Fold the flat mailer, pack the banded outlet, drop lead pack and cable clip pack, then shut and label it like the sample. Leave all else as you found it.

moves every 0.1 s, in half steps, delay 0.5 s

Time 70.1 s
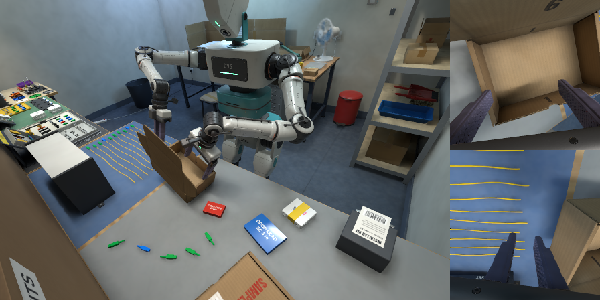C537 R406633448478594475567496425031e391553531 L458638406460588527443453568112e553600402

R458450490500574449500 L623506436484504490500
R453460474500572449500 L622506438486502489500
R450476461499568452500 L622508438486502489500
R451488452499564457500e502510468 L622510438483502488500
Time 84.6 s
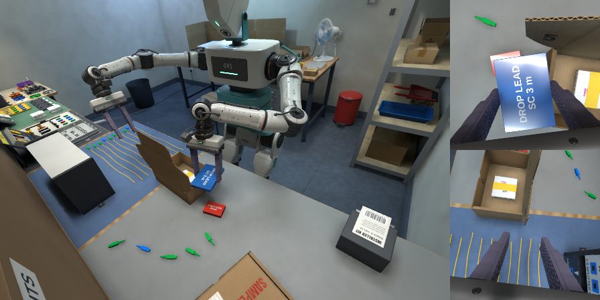C537 R383610436534587463431497427053e391556529 L466637390492598484412501548083e543591400

L477578506
L495568494
L500546497
L502526499
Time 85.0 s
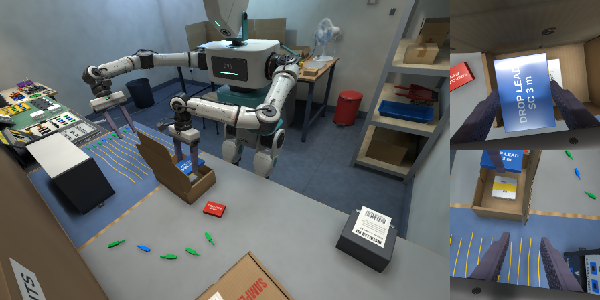C537 R383610436534587463431497427053e391556529 L443639409489599487425501567083e523589407

L502514499500500503516
hold
L500502500500500500500
L500500500
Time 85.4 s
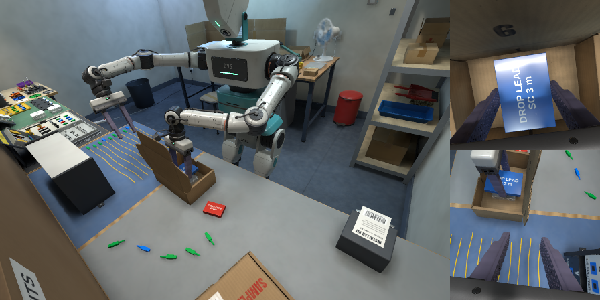C537 R383610436534587463431497427053e391556529 L436654413489599487425501567083e517595413

hold
hold
hold
L500492500
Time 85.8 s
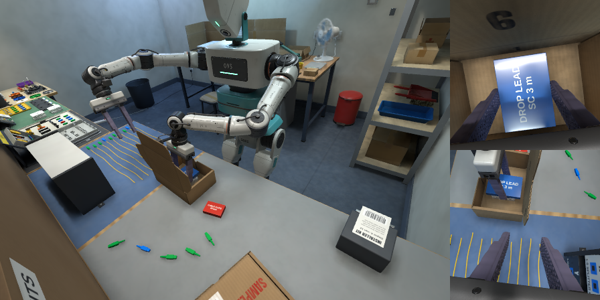C537 R383610436534586463431497427053e391556529 L436657413488598487426500567083e518597413

L500480500
L501452502
L507428502
L521422494e509464480
L538432480500506500477e527468470
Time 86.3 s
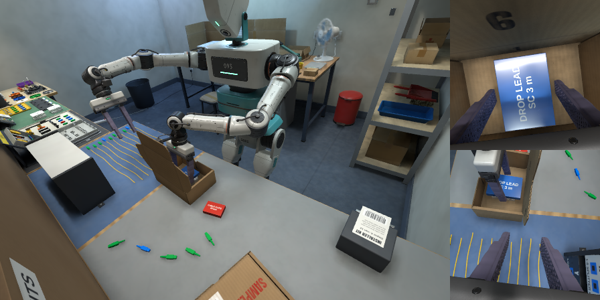C537 R383610436534586463431497427053e391556529 L436657413488598487426500567099e518597413

L557460446502536499500e564482458
L573488413502570499500e595490452
L579506395500588500500e606490456
L578514393500590500500
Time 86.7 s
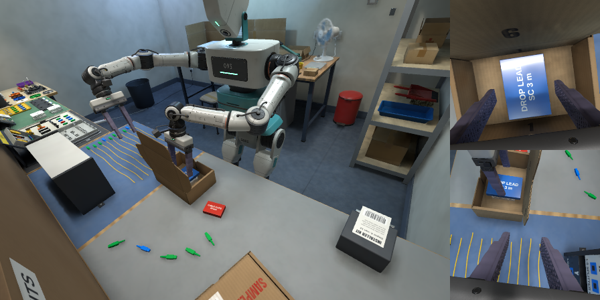C537 R383610436534586463431497427053e391556529 L437645413488598487426500567099e518594412

L575520396499588498500
L573524400499586498500
L561534417500578500500
L547544437498564501500
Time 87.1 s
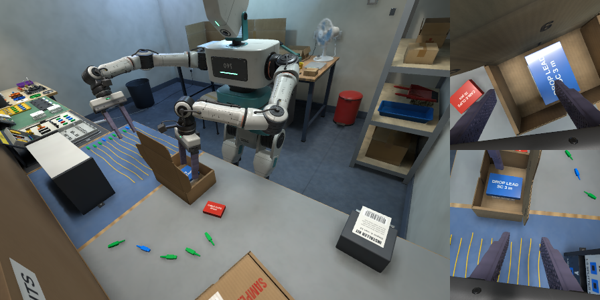C537 R383610436534586463431497427053e391556529 L450638399484598492453499588091e531589403

L525534464497538500500
L508512488497514500500
hold
hold
